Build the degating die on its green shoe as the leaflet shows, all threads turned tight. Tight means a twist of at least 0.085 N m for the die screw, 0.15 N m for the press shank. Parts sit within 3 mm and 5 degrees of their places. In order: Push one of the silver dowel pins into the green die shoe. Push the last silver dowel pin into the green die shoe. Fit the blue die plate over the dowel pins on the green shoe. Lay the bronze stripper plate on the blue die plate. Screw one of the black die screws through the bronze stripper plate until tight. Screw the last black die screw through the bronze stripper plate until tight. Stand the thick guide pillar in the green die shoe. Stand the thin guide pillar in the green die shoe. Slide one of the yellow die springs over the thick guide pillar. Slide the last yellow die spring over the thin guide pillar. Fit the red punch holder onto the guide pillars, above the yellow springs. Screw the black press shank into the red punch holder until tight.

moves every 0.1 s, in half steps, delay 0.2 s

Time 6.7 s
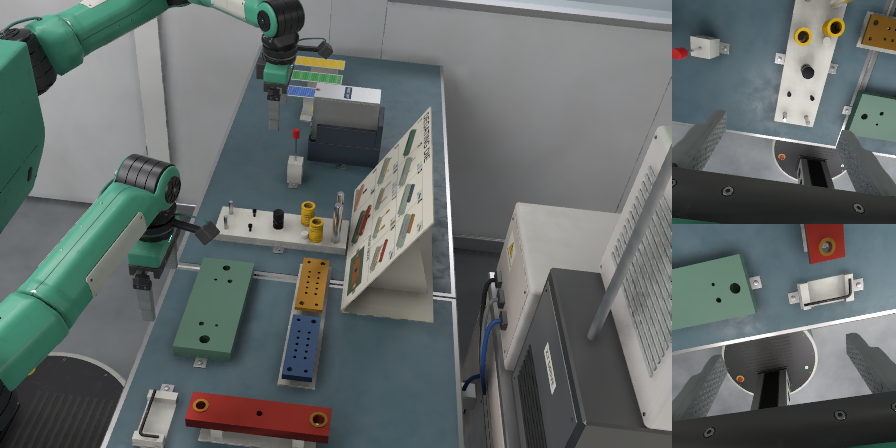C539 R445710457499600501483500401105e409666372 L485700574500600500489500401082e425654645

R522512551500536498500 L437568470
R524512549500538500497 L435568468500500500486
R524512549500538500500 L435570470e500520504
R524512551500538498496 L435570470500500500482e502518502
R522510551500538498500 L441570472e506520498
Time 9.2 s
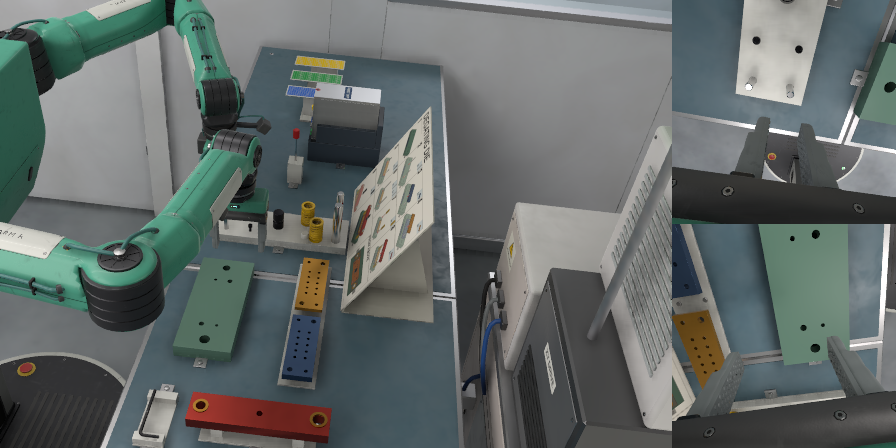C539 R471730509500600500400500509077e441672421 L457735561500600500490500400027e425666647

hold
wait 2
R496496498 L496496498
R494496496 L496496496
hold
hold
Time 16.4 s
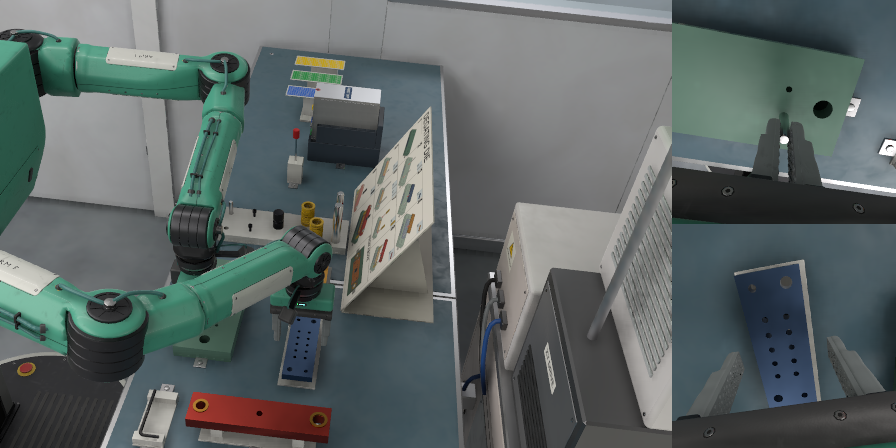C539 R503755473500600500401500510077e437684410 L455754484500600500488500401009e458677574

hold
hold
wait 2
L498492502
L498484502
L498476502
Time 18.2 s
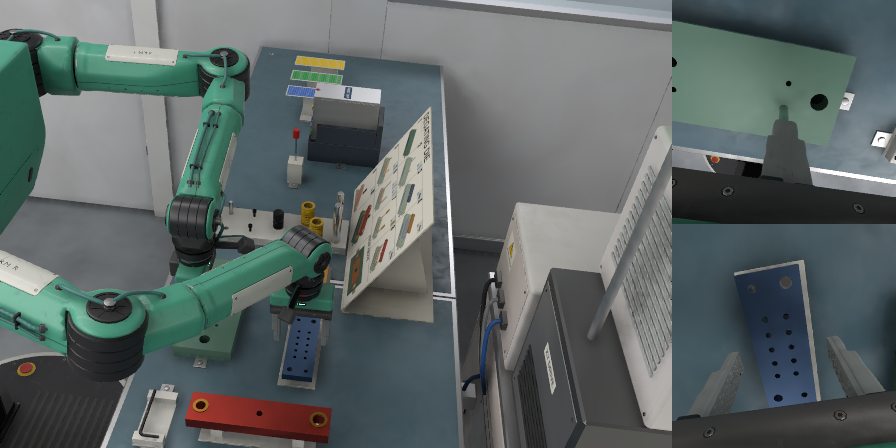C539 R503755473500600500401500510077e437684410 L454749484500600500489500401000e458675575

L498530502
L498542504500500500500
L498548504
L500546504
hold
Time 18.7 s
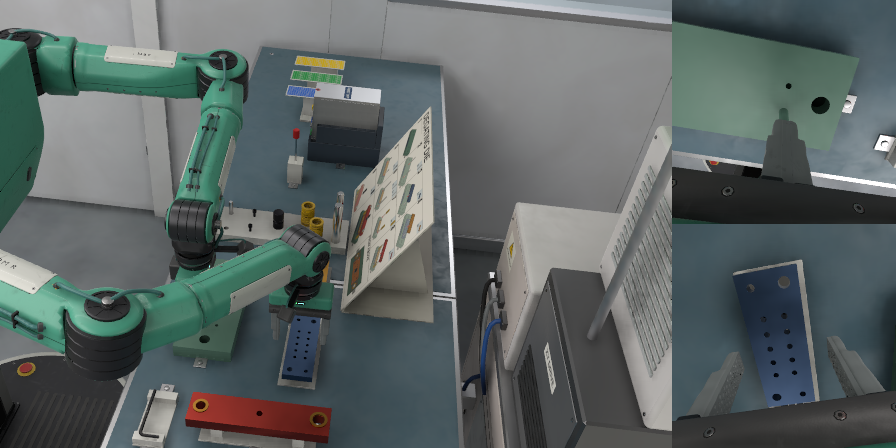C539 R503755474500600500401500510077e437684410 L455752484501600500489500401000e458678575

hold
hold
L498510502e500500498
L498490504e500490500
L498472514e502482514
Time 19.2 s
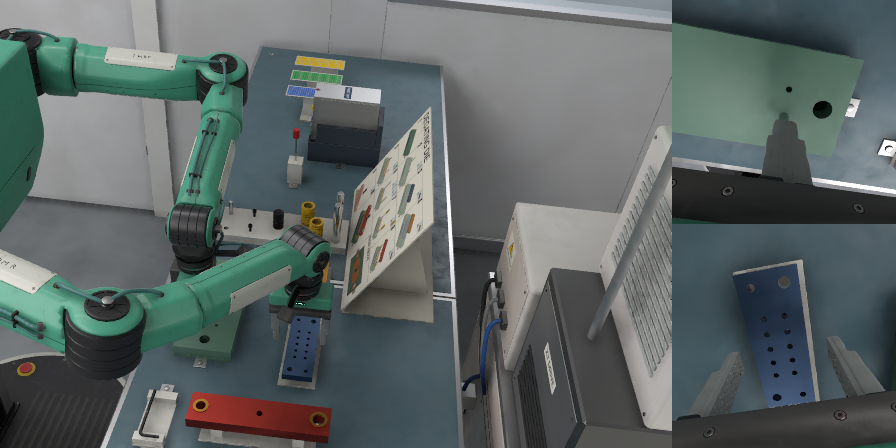C539 R503755474500600500401500510077e437684410 L455754484501600500489500401000e458678575

L497460528500500500510
L498462552500500500507
L504466570498500500509
L505476590
L505482598e483482595
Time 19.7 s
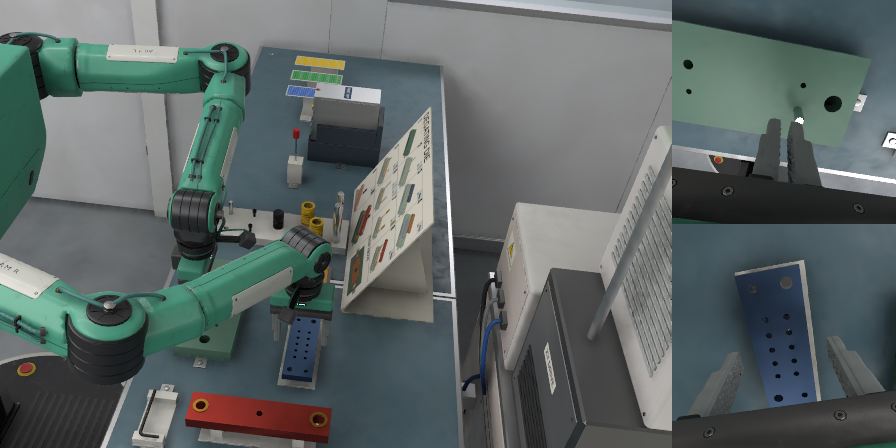C539 R503754473500600500401500510077e437685409 L455747492500600500489500401005e458673585

L505486602
L505490602502500500505
L505496602
L507492600500500500503
L507492602
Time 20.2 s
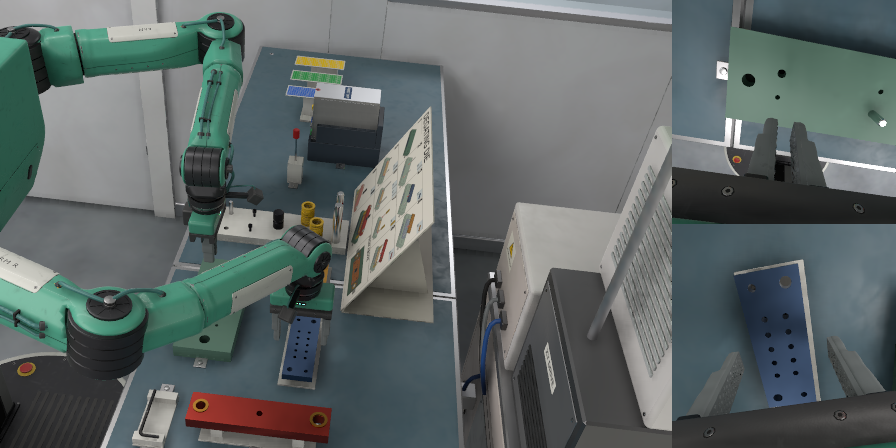C539 R503755474500600500401500510077e437684410 L457743516500600500489500401013e452670607

L507492602500500502503e447492592
L505492602
L505494600
L507496600
L507502600502500500506
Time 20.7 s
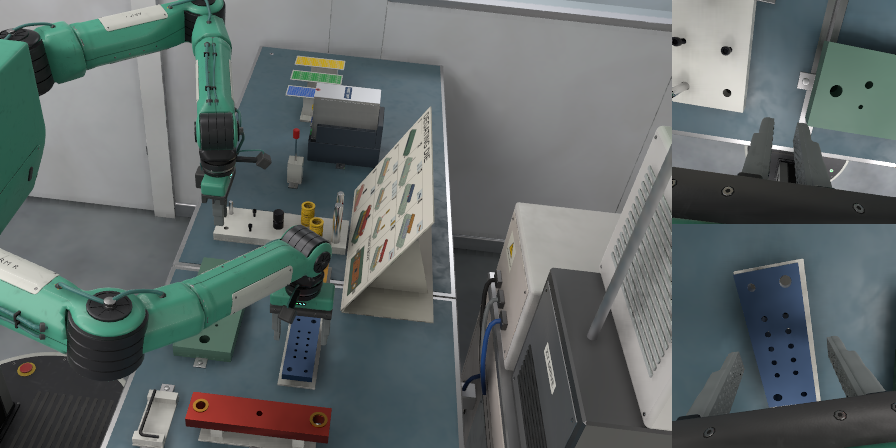C539 R503755474500600500401500510077e437684410 L459741546500600499489499401019e435669637

L505508592e440504558
L503516580e446504548
L502524554
L501526530
L500516512
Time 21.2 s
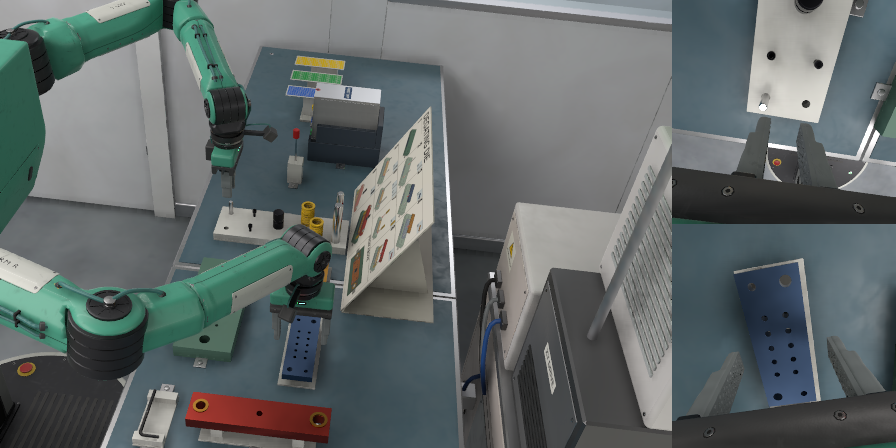C539 R503755474500600500401500510077e437684410 L461743569500600500489500401025e421670651

hold
hold
hold
hold
hold
L498498496
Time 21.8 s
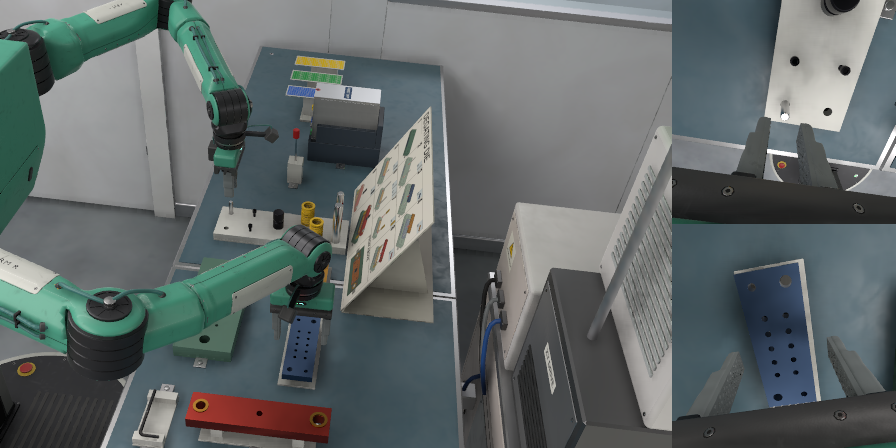C539 R503755474500600500401500510077e437684410 L461747573500600500489500401025e418672653

hold
L498498496
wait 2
L496514498
L496528500
L498538500
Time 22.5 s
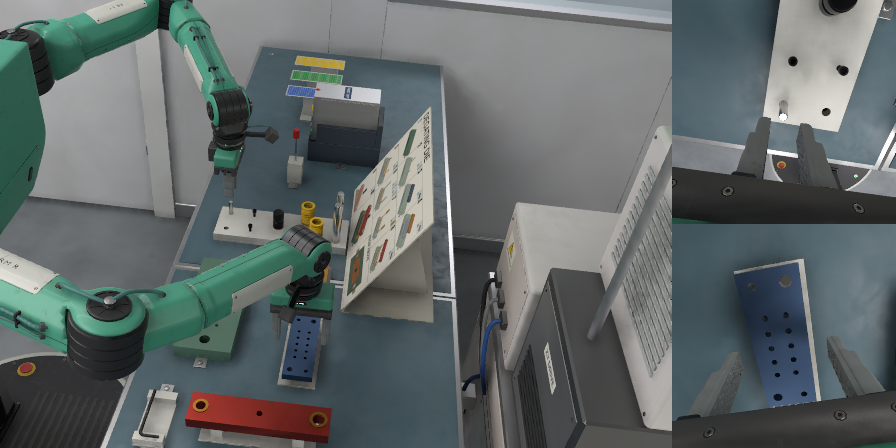C539 R503755474500600500401500510077e437684410 L461747572500600500489500401025e419672653

L498540498
L498534498
L498522498
L498510500
hold
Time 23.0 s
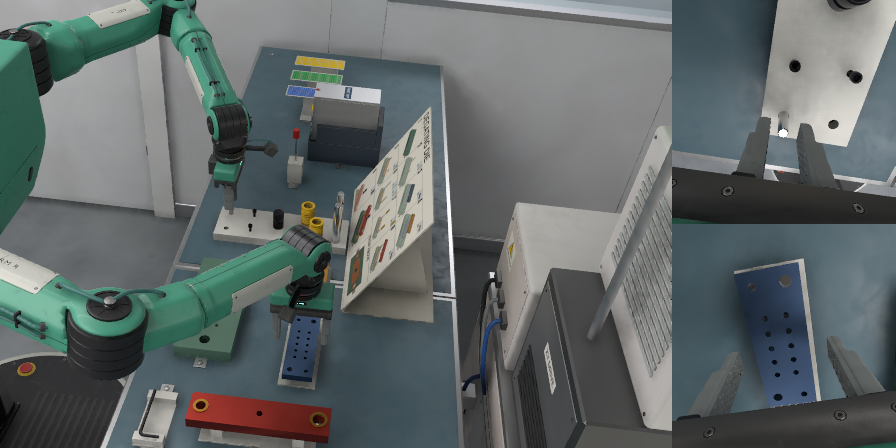C539 R503755474500600500401500510077e437684410 L461757572500600500489500401025e420675652

hold
L498498498500498498475
hold
L496498498500500500500
hold
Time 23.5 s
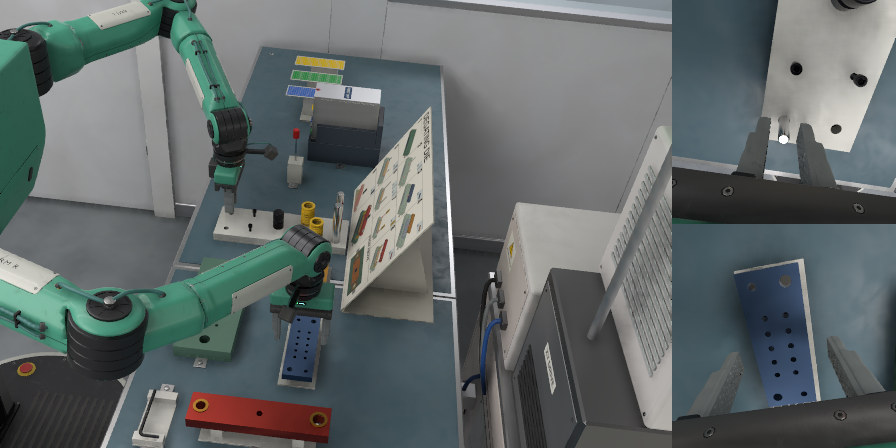C539 R503755474500600500401500510077e437684410 L461758573501600500490500401010e420676652

hold
hold
L498476498
L498456496e502480500
L499446484e510478490
L499450466e525478479
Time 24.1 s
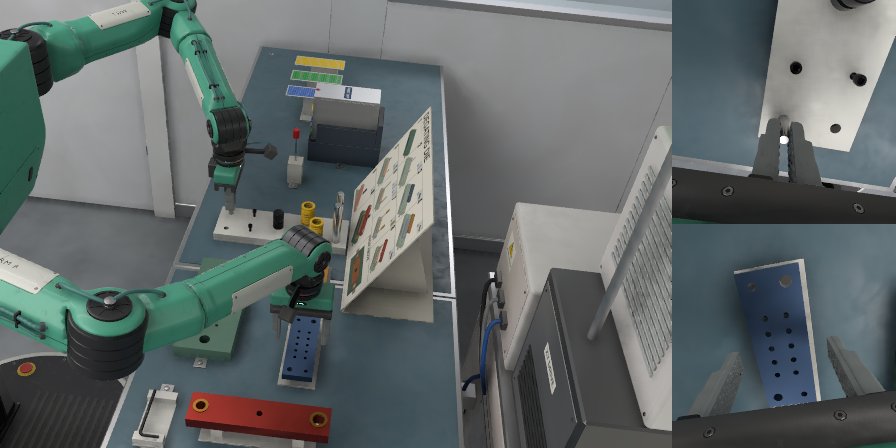C539 R503755474500600500401500510077e437684410 L461755572500600500489500401009e419674652

L504456438
L507464416
L505474402
L506478396
L505484398e567488416
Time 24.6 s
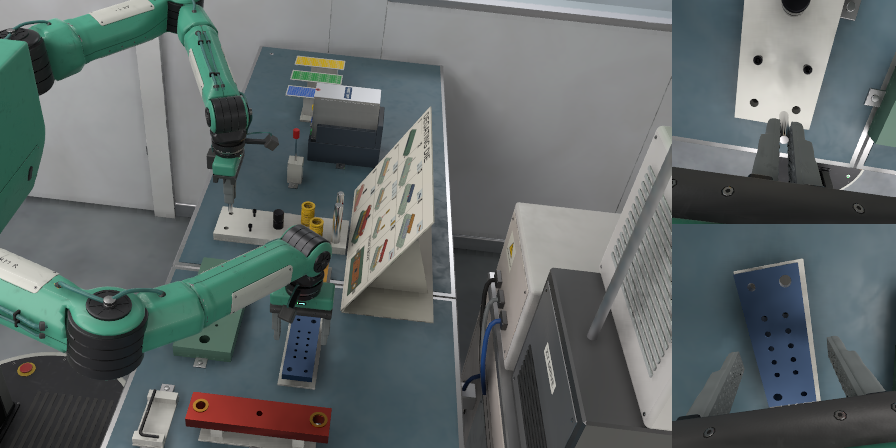C539 R503755474500600500401500510077e437684410 L462744558500600500489500401009e431670641

L506486396
L506490396
L505496398
L505504404500500498500
L503512416e535508421
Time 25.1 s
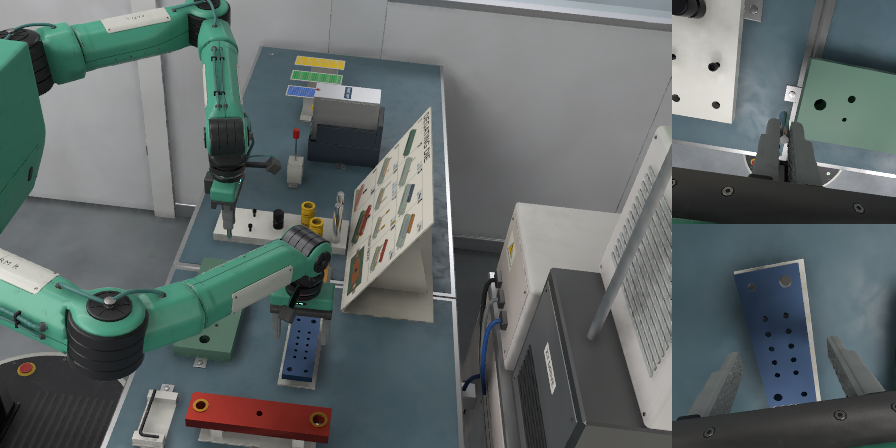C539 R503755474500600500401500510077e437684410 L464741530500600500489500401009e448669617

L502520440e524508439
L501524468
L498518488
hold
hold
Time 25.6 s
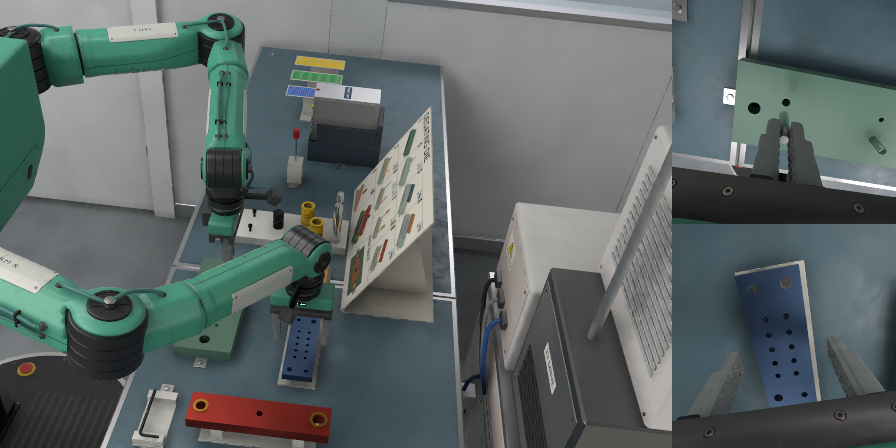C539 R503754473500600500401500510077e437683410 L465745514500600500489501401009e453670604

L498496500
hold
hold
hold
L498498502
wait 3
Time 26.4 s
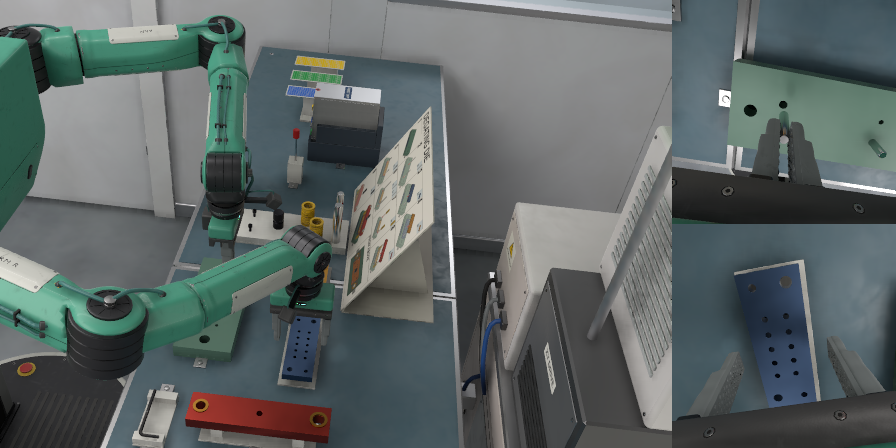C539 R503755474500600500401500510077e437683410 L465746514500600500489500401009e453671604

L500516500
L500532502
L498532502
L498524500
L498518500
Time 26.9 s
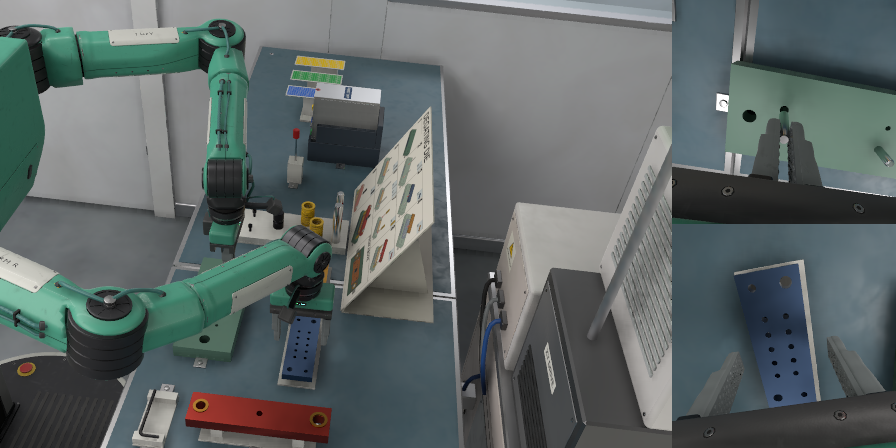C539 R503755474500600500401500510077e437683410 L465751514500600500489500401009e453674604

L498516500
L498514500
hold
hold
hold
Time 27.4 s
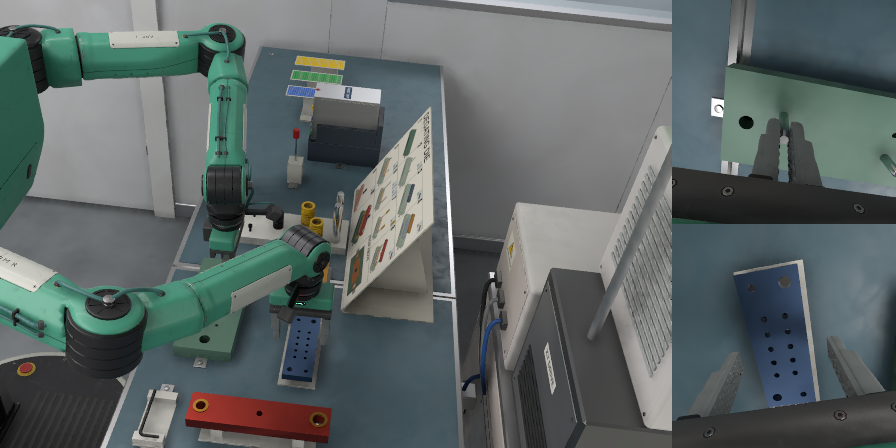C539 R503755474500600500401500510077e437683410 L465754514501600500489500401009e453676603

L498498500
hold
hold
hold
L498498500500500500511
hold
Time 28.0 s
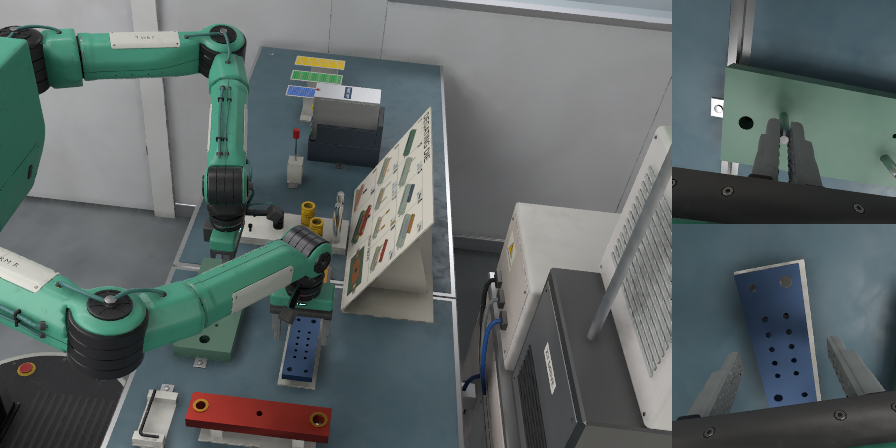C539 R503755474500600500401500510077e437683410 L465754514500600500489500401009e454676603

hold
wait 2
L498492500
L498482502
L498474502
L498474500
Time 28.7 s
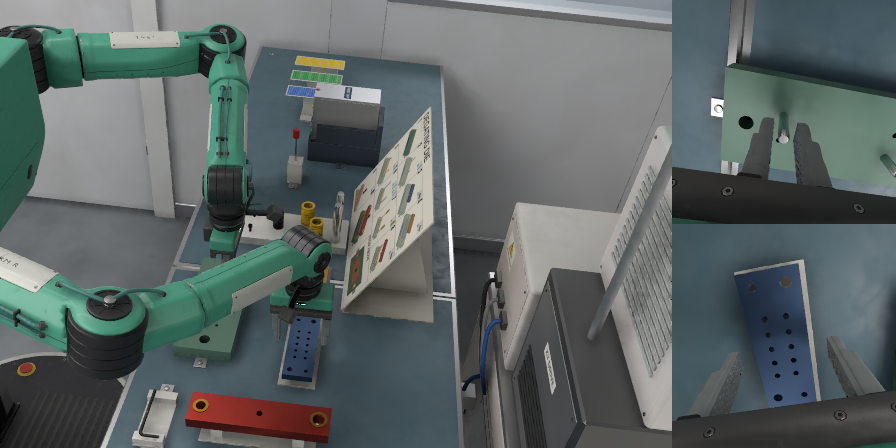C539 R503755474500600500401500510077e437683410 L465753514500600500489500401020e453675604

L498482500
L498490500
hold
hold
L498500500500500500481
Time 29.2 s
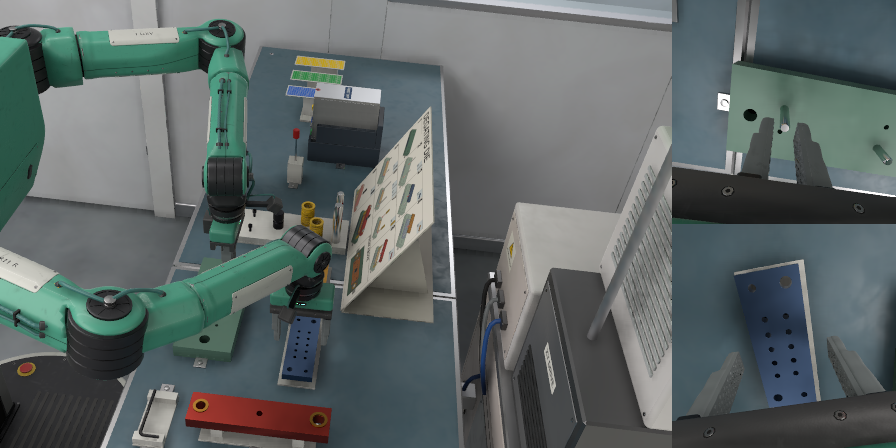C539 R503755474500600500401500510077e437683410 L466749514500600500489500401020e453673604

hold
hold
hold
L498502500
L498514500
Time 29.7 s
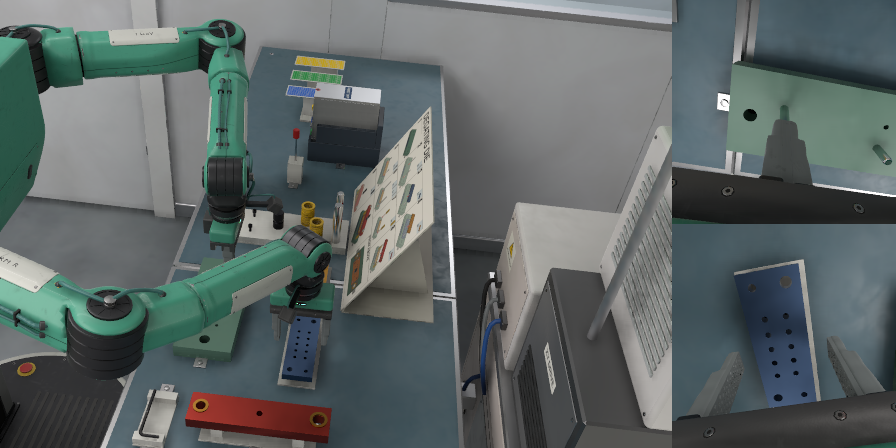C539 R503755474500600500401500510077e437683410 L466749514500600500489500401000e453673604

L498524500
L498528502
L498540502
L498548504
L498546504
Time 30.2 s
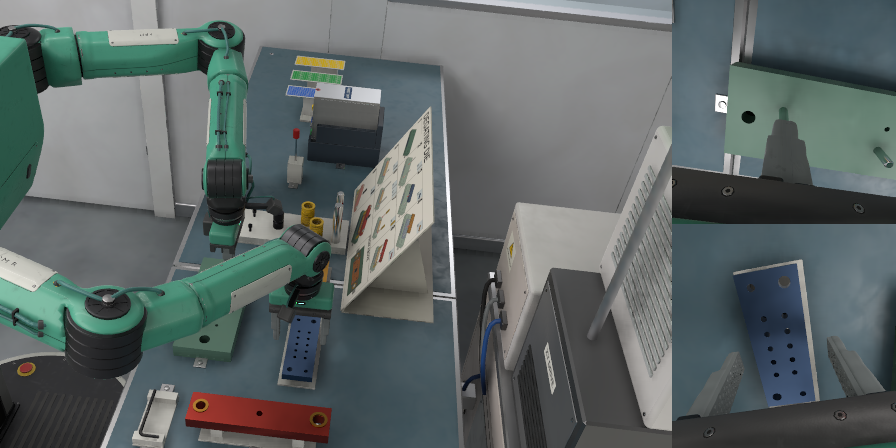C539 R503754474500600500401500510077e437683410 L466751514501600500489500401000e453675604

L496538502
hold
hold
R504514500500502500500 L496506502e500498502
R508530502 L496486504e500486502
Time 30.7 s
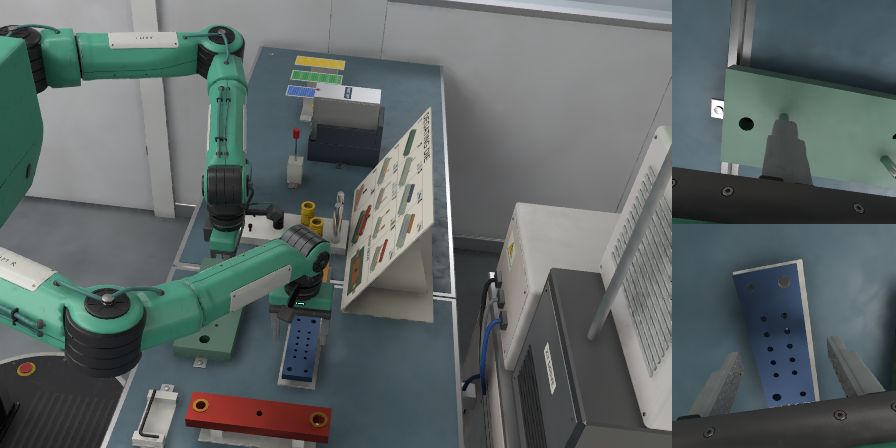C539 R503754474500600500401500510077e437684410 L466754514501600500489500401000e453677603

R504534502 L498470510
R498526502 L499458520498500500510
R494514500 L503462540498500500509
R496504500498500500460 L508470562500500500513
R498500500498500500460 L513480584
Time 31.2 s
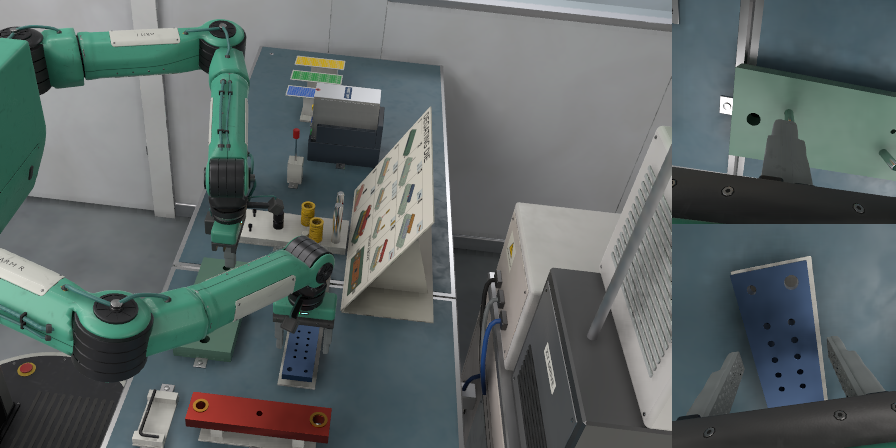C539 R504762474500600500401500511077e437687412 L466748517500600500489500401008e452673609

R498500502500500500460 L515486597500500500505e459488583
R498500500500500500460 L517492603e455488581
R498500500500500500490 L515500601500500500507
R498500500500500500490 L515510597
R498500500500500500490 L511522586
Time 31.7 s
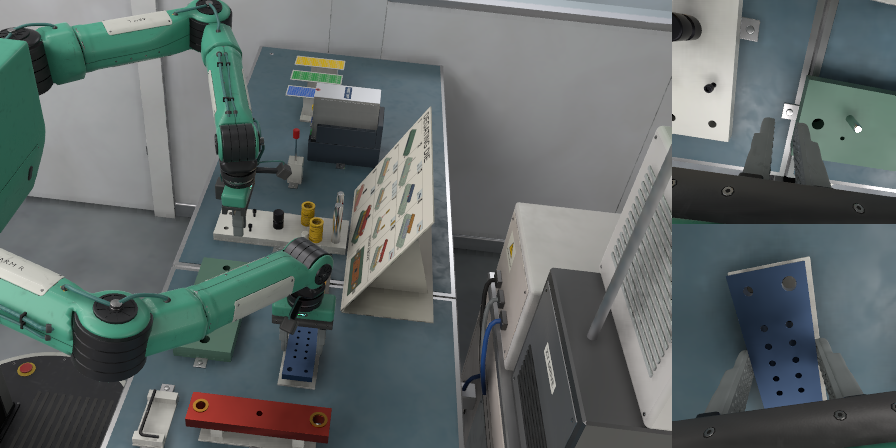C539 R504762474500600499401500511056e437687412 L470744538500600499489499401018e443670626

L510528558
L505530530
L502520510
hold
L498498500
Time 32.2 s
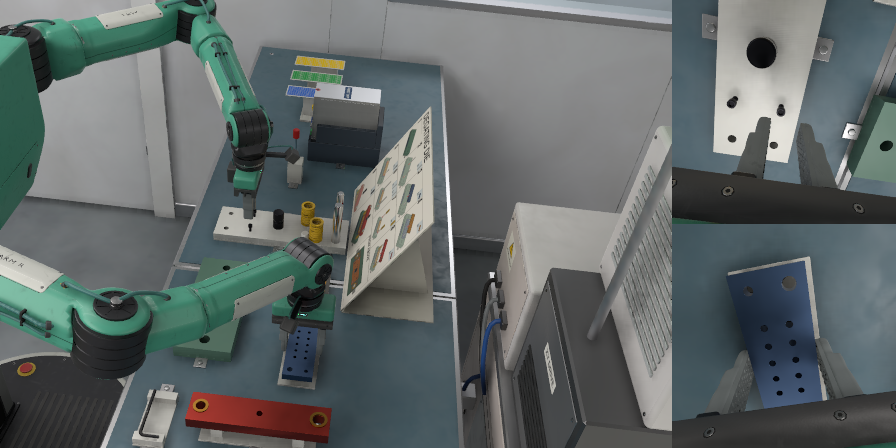C539 R504762474500600499401500511056e437687412 L473751558500600499489499401025e433673639

hold
R498496500
R496480500
R494460502
R486448508
R471444517
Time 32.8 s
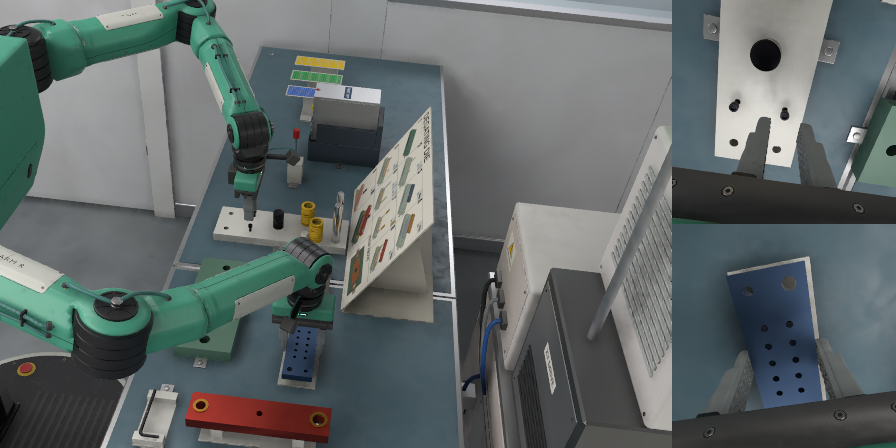C539 R504761474499600499401499511056e437686412 L473751558500600500489500401025e433673639

R451450528
R435454538
R422462547
R416468551
R414472551
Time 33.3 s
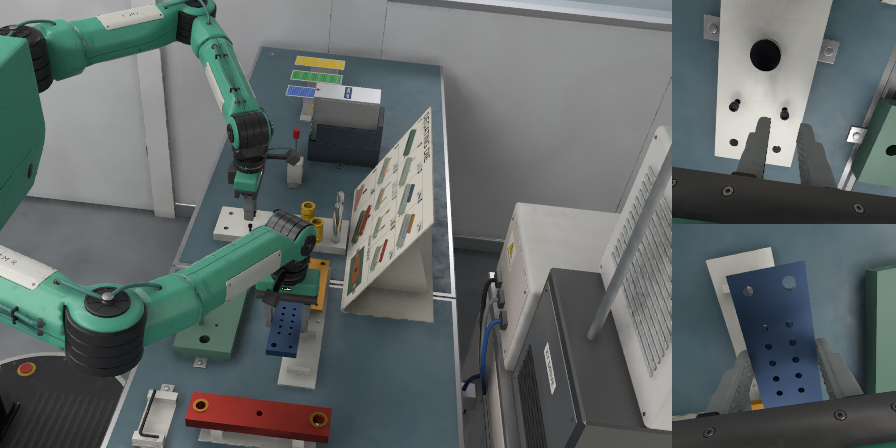C539 R494750480500600499401500511056e436681408 L473751558500600500489500401025e433673639

R412476551502500500500
R414482551
R416490549
R431498540
R447506530
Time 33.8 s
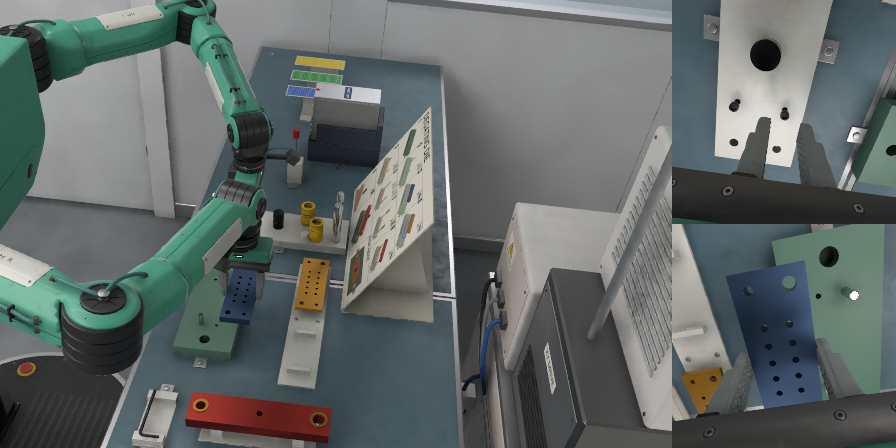C539 R472745493500600499401500511056e436679408 L473751558500600500489500401025e433673639

R467512517
R482516509
R492510502
R496500500
hold
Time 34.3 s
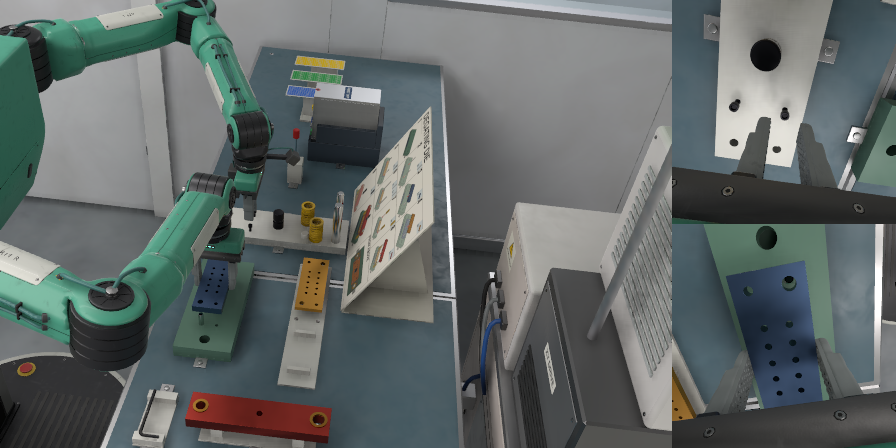C539 R460749500500600499401500511056e437682411 L473751558500600500489500401025e433673639

hold
R496504498498500498500
R496516498496498498500
R496522500
R498520500
R496524498
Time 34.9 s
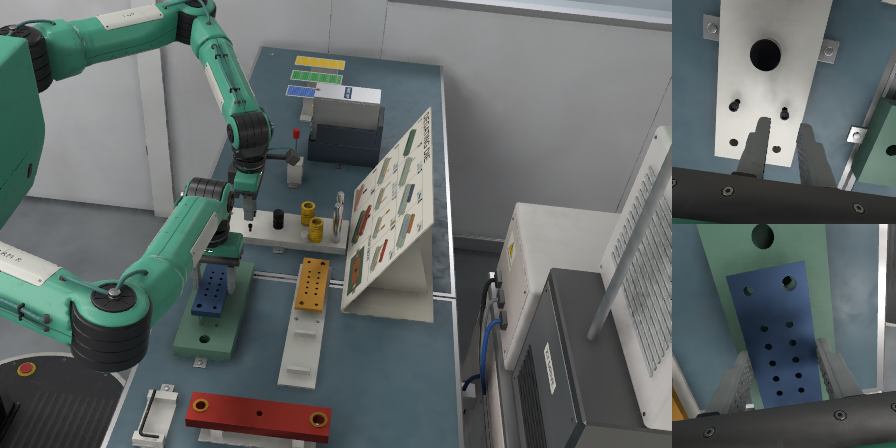C539 R460752500500600498401501511056e438683412 L473751558500600500489500401025e433673639

R496534498
R496544498
R496550498e498526502
R496542496e500520506
Re498516500
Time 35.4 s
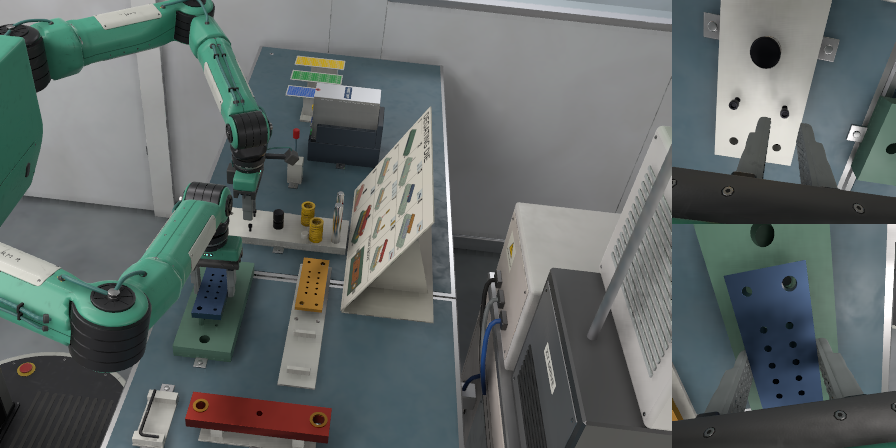C539 R460754501502600498401502510056e438684413 L473751558501600500489500401025e433673639

hold
hold
R496512496
R496502496500502504500
R498494496
R500488496
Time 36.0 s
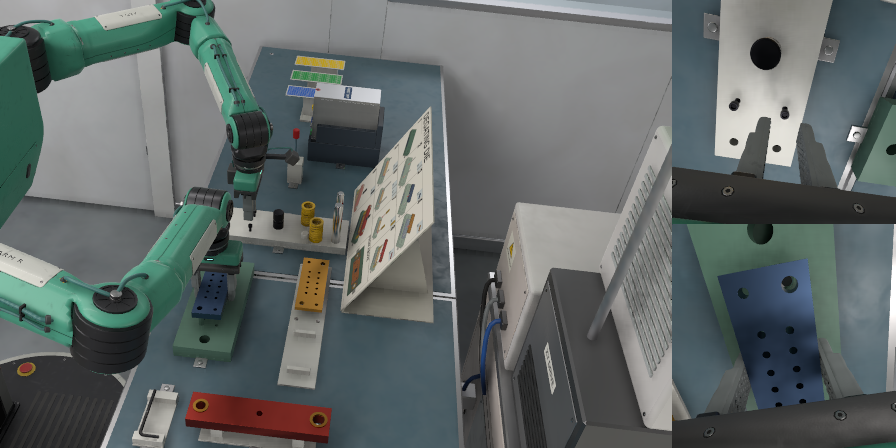C539 R460756501502600498401502510056e438685413 L473751558500600500489500401025e433674639

hold
hold
hold
R498492498
R498494498
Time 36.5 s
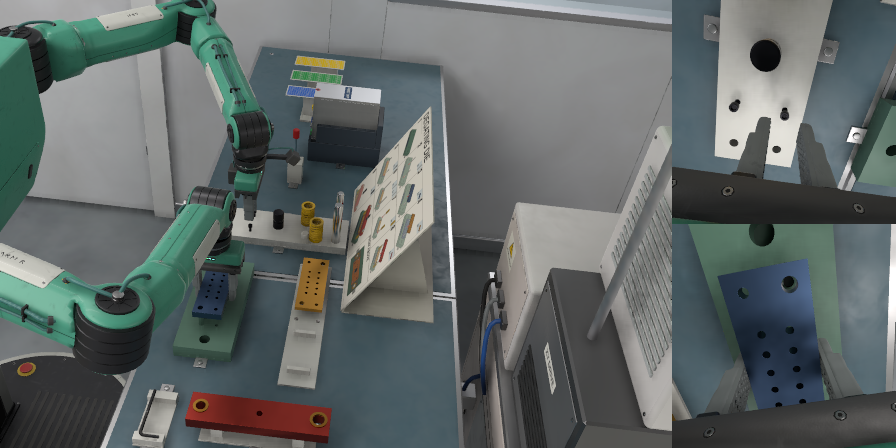C539 R460756500500600498401500511056e438685413 L473751558500600500489500401025e433673639

R498500498
R498508498
R498512498
R498512498
hold
